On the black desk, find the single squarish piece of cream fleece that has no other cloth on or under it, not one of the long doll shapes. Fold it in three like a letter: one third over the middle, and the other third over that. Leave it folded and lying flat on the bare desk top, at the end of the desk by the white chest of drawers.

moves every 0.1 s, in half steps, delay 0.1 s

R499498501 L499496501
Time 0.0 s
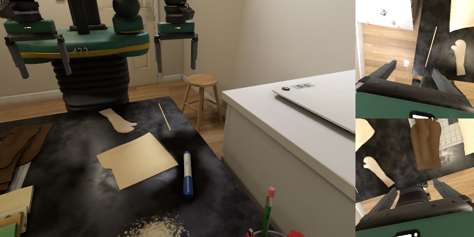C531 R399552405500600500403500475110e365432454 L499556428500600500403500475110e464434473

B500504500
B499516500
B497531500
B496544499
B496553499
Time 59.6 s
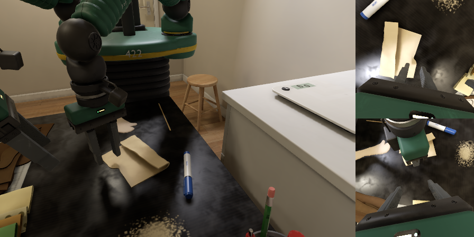C531 R433570332529593524563500422080e391481388 L457585346500600500426500433034e482483413

L503516500
L503516500500502500500
L501518501
L500520503
hold
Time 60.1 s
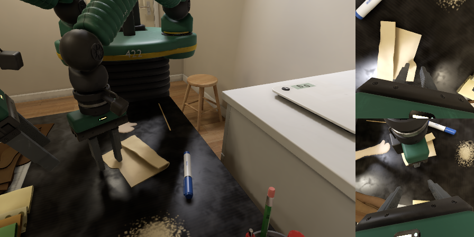C531 R433570332529593524563500422080e391481388 L457590345500600501425501434034e481487411

L503502503
hold
hold
L501502501499500501497
hold
L501502501500500500497
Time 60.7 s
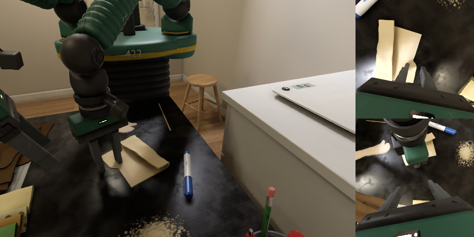C531 R433570332529593524563500422080e391481388 L457591345500600500425500434031e481487411

L501502501500500500500
L500502503499500501497
hold
L501502504500500500497
hold
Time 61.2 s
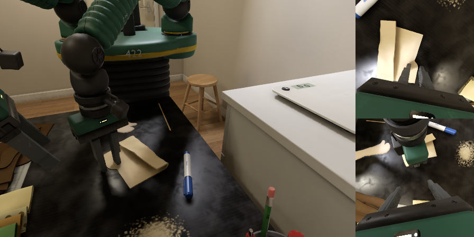C531 R433570332529593524563500422080e391481388 L457591345500600500425500434025e481487411

L500502503500500500497
hold
L500502503499500501497
hold
L500502503501500501497
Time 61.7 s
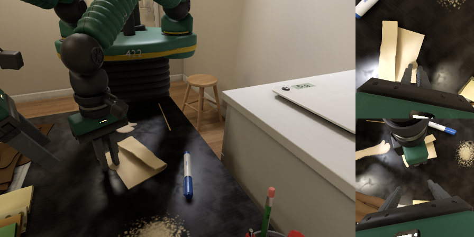C531 R433570332529593524563500422080e391481388 L457591345501600500425500434017e481487411

hold
L501502501499500501497
L500502503499500501500
L501502504500500500497
hold
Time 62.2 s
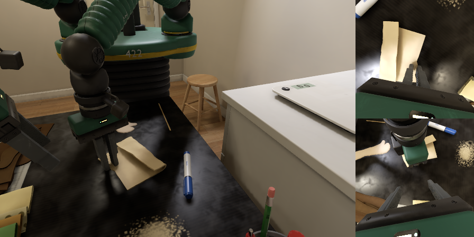C531 R433570332529593524563500422080e391481388 L457591345500600500425500434008e481487411

L501502501500500500497
hold
hold
hold
L501496504
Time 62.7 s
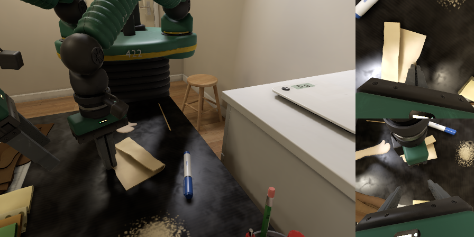C531 R433570332529593524563500422080e391481388 L457591345500600500425501434003e481488411

L503482506499500501500
R508498503503498497500 L506468506494498506500
R524500505507494490500 L510456510487498515500e542430515
R544506514507492490500 L517452517481500524500
R562512524 L525448523475502529500
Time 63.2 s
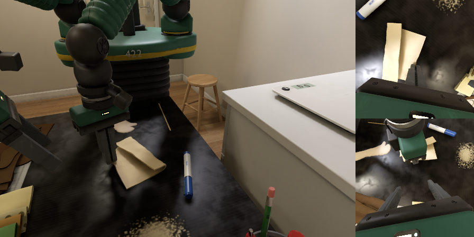C531 R434570332531591526564500424080e392484387 L458586346496600496425494434003e485479413

R581516538501498499500 L538458533471500533500
R597518551 L554478551470500538500
R604520556 L557498553471500536500
R599522554 L547512543472500532500
R582524551 L531522529477500528500
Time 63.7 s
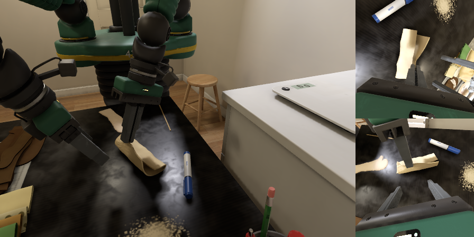C531 R458576343533590529566500425080e402483386 L469579356466589469433454442003e521461425

R566524545 L518530519480502525500
R550522538 L510528510485502520500
R539522532 L506518506493500510500
R528522526 L501510504
R515524519 L499506504
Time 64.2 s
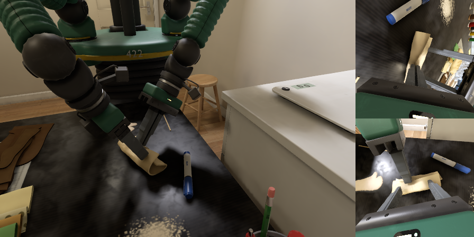C531 R473583353533590529566500425080e407483386 L473585360452577458442437449003e540473427

R507518510 L500504503
R501508504
hold
hold
hold
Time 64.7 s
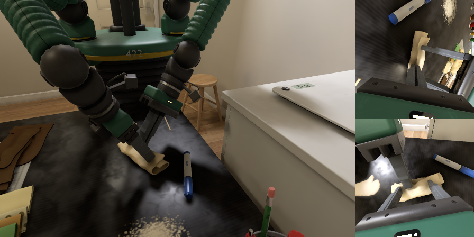C531 R475586355533590529566500425080e408484386 L474586360453578458442437449003e540474426

hold
L499498501
R496496501 L497498503
hold
L499496501
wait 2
R500498503500500500509 L499496501500500500510
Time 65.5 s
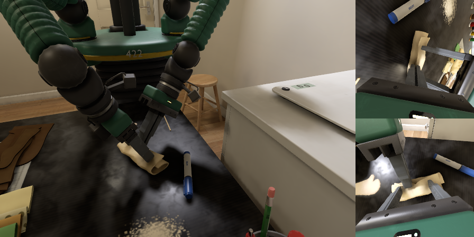C531 R474586355533590529566500425080e408484386 L473586360453578458442437449003e540474426

R503498503 L500496503
R507498507 L501490504
R510498510 L506482506
R510498513 L512472513503500497500
R510498513 L517466517502502493500
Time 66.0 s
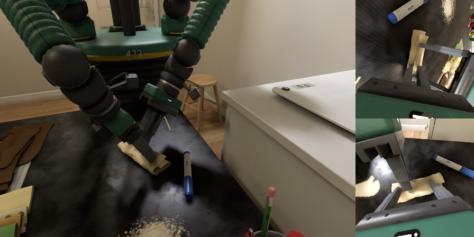C531 R476587356533590529566500425089e408484386 L474584361453578459442437449013e540470428

R507498507 L514470514492518486500
R503500503 L510478507476540478500
L508482500465560470500
L510482496455574462500
L509488489453580459500
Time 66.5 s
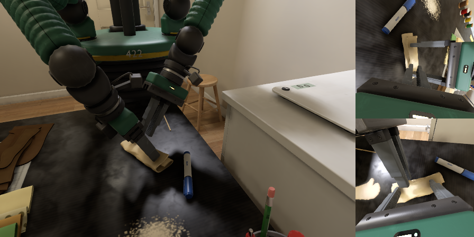C531 R477587357533590529566500425089e409484386 L477579363455579459422442475013e540465432

L506496483451580461500
L500504480451580461500
L498508480451578461500
L496508484458568465500
L495510491467552474500
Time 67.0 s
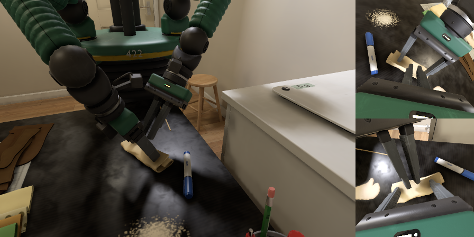C531 R477587357533590529566500425089e409484386 L478579358453578458419480555013e544470431

L493522493478528488500
L493534496487510501500
L493536498494500506500
R499496501499500501500 L497530500
R494486500491500508500 L497516500
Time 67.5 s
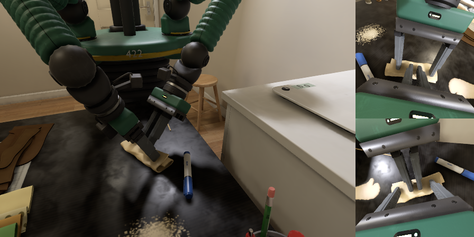C531 R477587357533590529566500425089e409484386 L477586356450574456434500575013e545478428

R490478496486500517500
R494482497488500514500
R499492499
hold
hold
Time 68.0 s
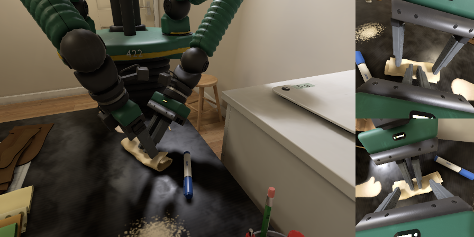C531 R476584357525594522566500425089e412478388 L477588356449574455434500575013e545479427

hold
R490496487490494510473 L500500503496500504500
R481494474480490522500 L500500503491500508500
R481494474474492528500 L501500504490500513500
R483496483475498526500 L500500503490500513500
